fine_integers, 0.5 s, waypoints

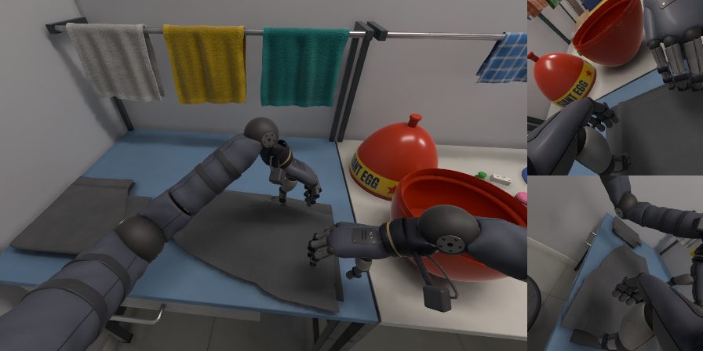R 359 -146 861, 5 13 -99, 31 94 14, 61, tips 14 9 124, 21 85 125, 4 85 125, -13 85 122, -28 87 110. L 533 -88 874, -1 7 -100, -13 99 7, 52, tips 15 -14 124, 21 -81 125, 4 -81 126, -12 -81 122, -27 -83 109. Base. Head 0 42. Camera 134 0 1327, 74 0 -67, 0 -100 0
35871,-14616,86090,4902,30714,2134,6144,1443,867,12420,2118,8509,12505,350,8513,12509,-1280,8539,12161,-2804,8731,10951,53281,-8756,87378,2008,-31242,-1094,5244,1506,-1353,12441,2083,-8100,12549,420,-8093,12568,-1239,-8103,12175,-2735,-8346,10934,0,0,0,2,7340

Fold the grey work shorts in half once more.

35018,-15439,82762,4375,30940,1292,6154,1451,838,12419,2114,8530,12505,356,8465,12515,-1273,8501,12162,-2791,8729,10952,52811,-17611,82758,-1641,-31371,-1077,5202,1499,-1323,12442,2063,-8150,12546,417,-8154,12563,-1242,-8083,12173,-2735,-8350,10932,-12,0,-1,-6,7337
